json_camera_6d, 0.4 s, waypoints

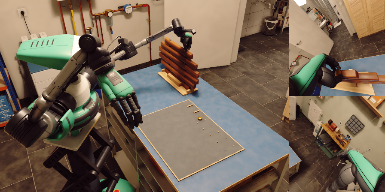R -57 47 798, 4 81 59, 69 40 -60, 96, tips 15 -12 123, 21 106 124, 4 106 125, -13 107 122, -28 104 102. L 274 -307 1741, 5 80 59, -58 51 -64, 15, tips 20 -32 124, 24 -62 125, 5 -62 124, -10 -40 59, -21 -40 54. Base. Camera 1096, -5 -81 -58
{"right": {"position": [-0.057, 0.047, 0.798], "rotation": [0.719, -0.434, 0.543, 0.694, 0.397, -0.601], "gripper": 0.096, "thumb": [0.015, -0.012, 0.123], "index": [0.021, 0.106, 0.124], "middle": [0.004, 0.106, 0.125], "ring": [-0.013, 0.107, 0.122], "little": [-0.028, 0.104, 0.102]}, "left": {"position": [0.274, -0.307, 1.741], "rotation": [0.811, 0.311, -0.495, -0.582, 0.508, -0.635], "gripper": 0.015, "thumb": [0.020, -0.032, 0.124], "index": [0.024, -0.062, 0.125], "middle": [0.005, -0.062, 0.124], "ring": [-0.010, -0.040, 0.059], "little": [-0.021, -0.040, 0.054]}, "base": [0.000, 0.000, 0.000]}

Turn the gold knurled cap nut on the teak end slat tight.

{"right": {"position": [-0.057, 0.048, 0.798], "rotation": [0.719, -0.434, 0.543, 0.694, 0.397, -0.601], "gripper": 0.096, "thumb": [0.015, -0.012, 0.123], "index": [0.021, 0.106, 0.124], "middle": [0.004, 0.106, 0.125], "ring": [-0.013, 0.107, 0.122], "little": [-0.028, 0.104, 0.102]}, "left": {"position": [0.275, -0.305, 1.740], "rotation": [0.614, 0.434, -0.659, -0.786, 0.403, -0.468], "gripper": 0.000, "thumb": [0.015, -0.061, 0.110], "index": [0.021, -0.045, 0.119], "middle": [0.005, -0.047, 0.118], "ring": [-0.010, -0.041, 0.057], "little": [-0.022, -0.041, 0.051]}, "base": [0.000, 0.000, 0.000]}
